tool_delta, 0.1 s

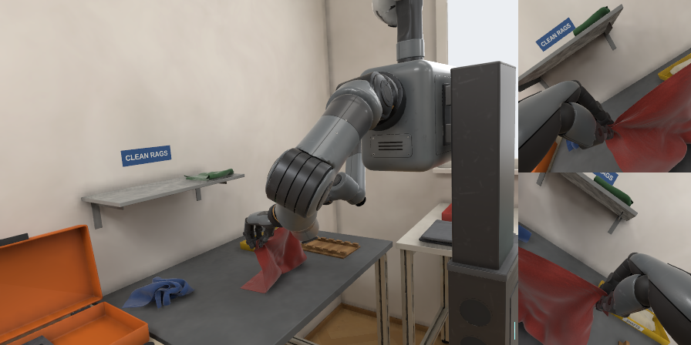R 93 344 1189, -38 91 16, -71 -40 58, 0, tips 16 41 124, 24 51 125, 6 53 127, -13 48 121. L -28 344 1024, -22 92 33, 72 38 -58, 0, tips 16 -39 124, 24 -51 125, 6 -48 125, -13 -48 121. Base. Camera 502, -1 13 99, 100 8 0

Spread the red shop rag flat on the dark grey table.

R498464514496500499500t505535483i498481491m500485493r500500500 L498535514504500500500t506469485i498520491m500509494r499499500 B500500500
